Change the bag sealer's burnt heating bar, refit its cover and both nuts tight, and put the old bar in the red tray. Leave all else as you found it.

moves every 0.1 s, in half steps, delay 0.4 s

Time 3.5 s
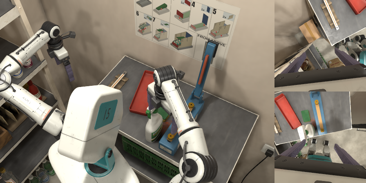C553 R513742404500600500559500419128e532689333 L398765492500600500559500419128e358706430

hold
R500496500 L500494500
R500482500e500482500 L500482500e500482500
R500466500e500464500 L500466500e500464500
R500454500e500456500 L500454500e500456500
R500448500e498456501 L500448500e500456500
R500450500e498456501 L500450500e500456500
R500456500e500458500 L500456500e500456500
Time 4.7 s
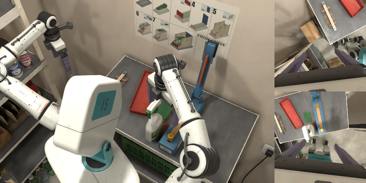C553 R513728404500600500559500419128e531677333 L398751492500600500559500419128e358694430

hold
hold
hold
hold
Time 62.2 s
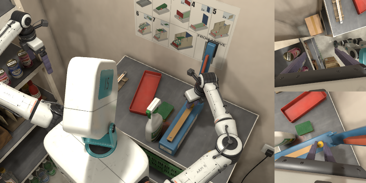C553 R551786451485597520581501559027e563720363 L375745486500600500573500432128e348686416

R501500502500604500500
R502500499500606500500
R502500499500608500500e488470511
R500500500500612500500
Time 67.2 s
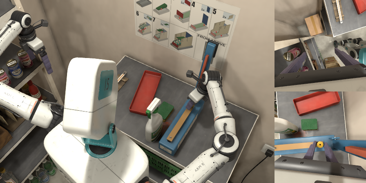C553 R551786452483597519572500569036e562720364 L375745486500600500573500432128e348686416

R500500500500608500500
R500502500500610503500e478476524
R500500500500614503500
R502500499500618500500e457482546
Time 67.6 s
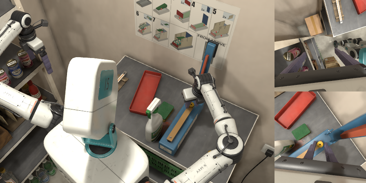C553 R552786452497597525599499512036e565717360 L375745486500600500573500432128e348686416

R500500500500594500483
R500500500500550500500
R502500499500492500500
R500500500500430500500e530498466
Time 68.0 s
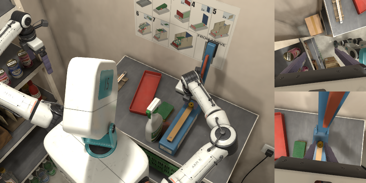C553 R552786451519597517567500426036e557710368 L375745486500600500573500432128e348686416

R498500501501394502500
R498500501501386502500
R498500501500388500500
R498500501500390500490e517524483
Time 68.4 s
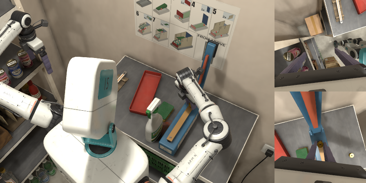C553 R552786451520597515561499421027e555710370 L375745486500600500573500432128e348686416

R500500500500392500500
R500500500502394499500
R500500500502400499510
R500500500502434499509
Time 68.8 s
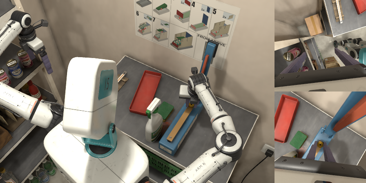C553 R552786452499597525600501504027e564715361 L375745486500600500573500432128e348686416

R500500500502478499500
R501500502500536497500e508486487
R503500500499584498500
R502498499500604500500e508468484
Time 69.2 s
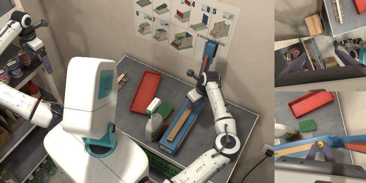C553 R551786451483597519575501566027e563721364 L375745486500600500573500432128e348686416

R500500500501606502500
R501500502501608502500
R500500500500610500500e476472525
R500500500500614500500
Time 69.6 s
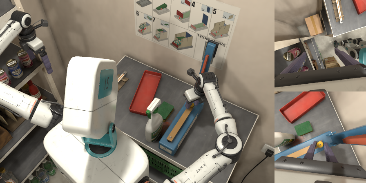C553 R552786451492597523595500532036e564718361 L375745486500600500573500432128e348686416

R500500500500618500500e457482543
R500500500500594500483
R500500500500550500500
R502500499501492502500
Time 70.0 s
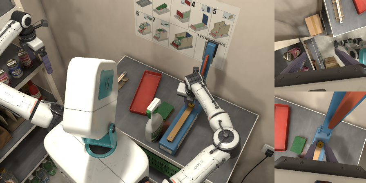C553 R552786452515597521582500443036e560711365 L375745486500600500573500432128e348686416

R500500500501430502500e533502467
R500500500500394500500
R498500501500386500500
R498500501500388500500e528520470
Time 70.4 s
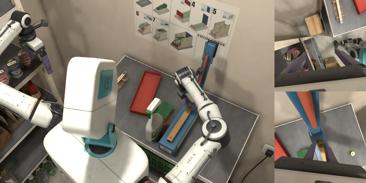C553 R552786452521597514555500416032e556710370 L375745486500600500573500432128e348686416

R498500501500390500500
R500500500499392498500
R500500500499394498500
R500500500502400499510
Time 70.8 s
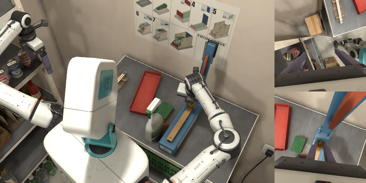C553 R552786452504597525599500483027e564713361 L375745486500600500573500432128e348686416

R500500500502434499509e489510515
hold
R503500500500536497500
R503500500499584498500
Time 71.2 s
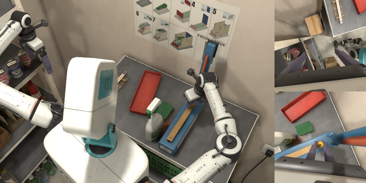C553 R551786452485597520581500559027e563720363 L375745486500600500573500432128e348686416

R502500499500604500500e508470484
R500500500500608500500
R500500500500610500500
R500500500501610502500e478470524
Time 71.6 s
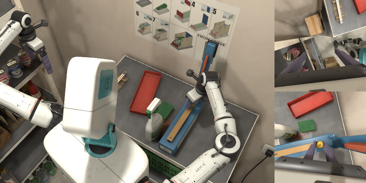C553 R552786452490597523591500542036e564718361 L375745486500600500573500432128e348686416

R500500500501614502500
R500500500500616500500
R500500500500594500483
R500498500500550500500
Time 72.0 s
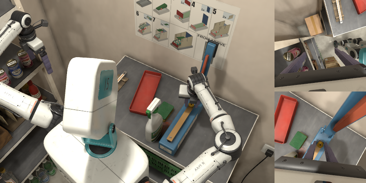C553 R552786452508597524596500471036e563713362 L375745486500600500573500432128e348686416

R502500499500492500500e502494496
R500502500501430502500e529498469
R500500503501394502500
R498500501500386500500
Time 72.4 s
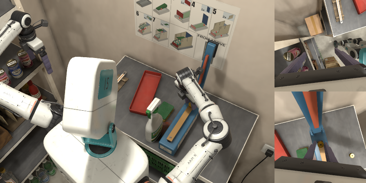C553 R552786452522597512550500413036e555710371 L375745486500600500573500432128e348686416

R498500501500388500500
R498500501500390500490e519524482
R498500501500392500500
R498500501500394500500
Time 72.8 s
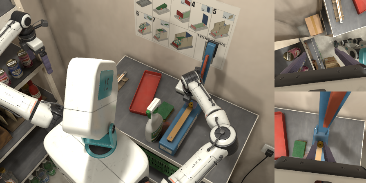C553 R552786451509597523593500463026e562712363 L375745486500600500573500432128e348686416

R500500500502400499510
R500500500502434499500
R501500502500470500500
hold
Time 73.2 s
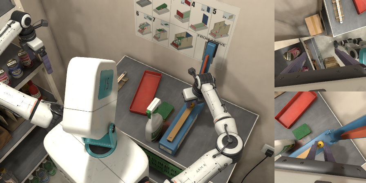C553 R551786451489597522590500543026e564718361 L375745486500600500573500432128e348686416

hold
hold
hold
R500500500
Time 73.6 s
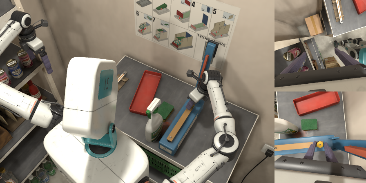C553 R552786452482597518572501569036e562721364 L375745486500600500573500432128e348686416

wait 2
R500500500500542500500e509480486
R502500499500586500500
R500500497500602500500
R500500500500606500500
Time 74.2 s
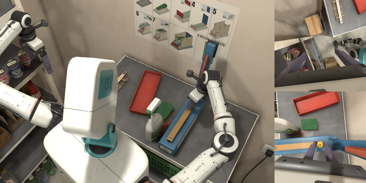C553 R551786452482597518573500569036e562721364 L375745486500600500573500432128e348686416

R501500502500608500500e487470512
R500500500501610502500
R500498500501614502500
R502500499498618501500e455478544
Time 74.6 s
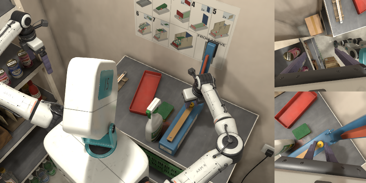C553 R552786451499597525600499504036e564715361 L375745486500600500573500432128e348686416

R500500500500598500483
R500498500500554500500
R500502500501498502500
R498502501501436502500
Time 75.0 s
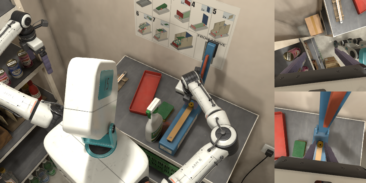C553 R552786451518597517569500427036e557709368 L375745486500600500573500432128e348686416

R498502501500396500500e542508455
R498502501500386500500
R498502501500388500490
R498502501500390500500
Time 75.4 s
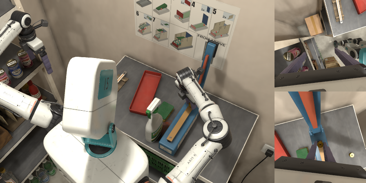C553 R552785451519597517567500426027e557710368 L375745486500600500573500432128e348686416

R500502500500392500500e510526493
R500502500500394500500
R500502500499398498510
R500502500502430499509
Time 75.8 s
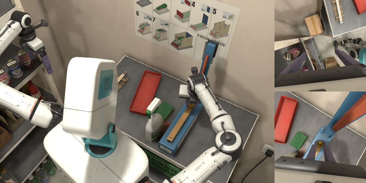C553 R552785452499597525600500502027e564715361 L375745486500600500573500432128e348686416

R500502500502472499500
R501502502499530498500
R501500502499580498500e512478479
R502498499500604500500
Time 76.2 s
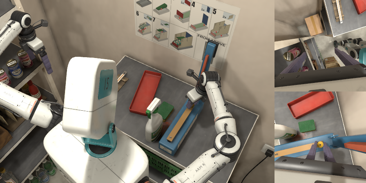C553 R551785451483597519575500566027e563720363 L375745486500600500573500432128e348686416

R502498499500608500500e500468493
R501500502500608500500
R500500500500610500500e476468522
R500500500501614502500
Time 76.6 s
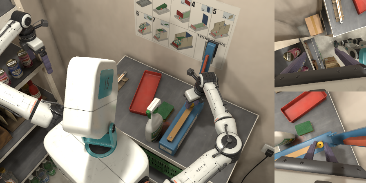C553 R552786452492597523594500535036e564718362 L375745486500600500573500432128e348686416

R502498499501618502500
R502500499500598500483e459488542
R500500500500554500500
R500500500500498500500
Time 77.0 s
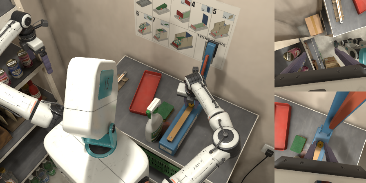C553 R552786452514597521583500445036e560710365 L375745486500600500573500432128e348686416

R500502500500436500500
R498500501501398502500e543510457
R498500501500386500500
R498500501500388500500
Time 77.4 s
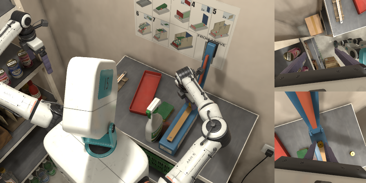C553 R552785452522597513551500414036e554709371 L375745486500600500573500432128e348686416

R498500501500390500500e520528480
R498500501499392498490
R500500500499392498500
R500500500502396499510e490524517
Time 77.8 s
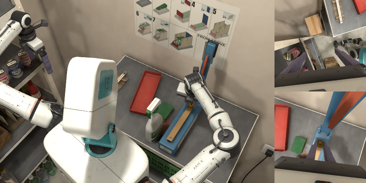C553 R552785452508597524596500471027e562711363 L375745486500600500573500432128e348686416

R500500500502430499509
hold
R501500502499530498500
R501502502500580500500e514478478
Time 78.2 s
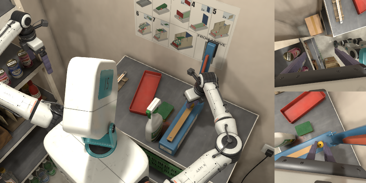C553 R551785451487597522587500550027e564718361 L375745486500600500573500432128e348686416

R502500499502604499500
R500500497500608500500
R500500500500608500500
R500500503500610500500e474470526
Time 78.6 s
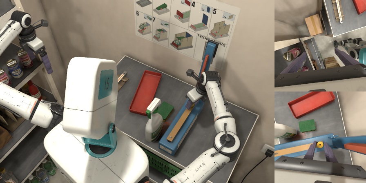C553 R552786452489597523590500543036e564717362 L375745486500600500573500432128e348686416

R500500500501614502500
R502498499501616502500e458482545
R502500499500598500483
R500500500500556500500
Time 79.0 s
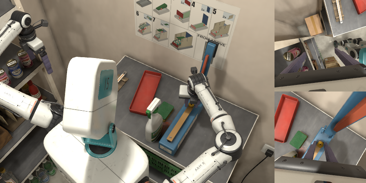C553 R552786452510597523593499464036e562711363 L375745486500600500573500432128e348686416

R500502500501520502500
hold
hold
R498500501500500500500
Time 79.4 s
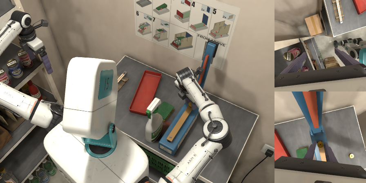C553 R552785452522597513550500413036e554709371 L375745486500600500573500432128e348686416

hold
hold
R498500501500500500490
hold
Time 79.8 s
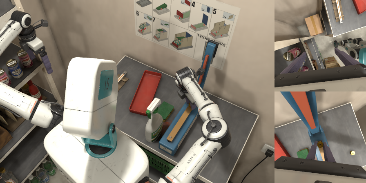C553 R552786451522597512548500412026e554709371 L375745486500600500573500432128e348686416

hold
R498498501500458500500e517496483
R498498501500418500500
R498498501500404500500
R498498501500404500500e532514465
R498498501500404500500
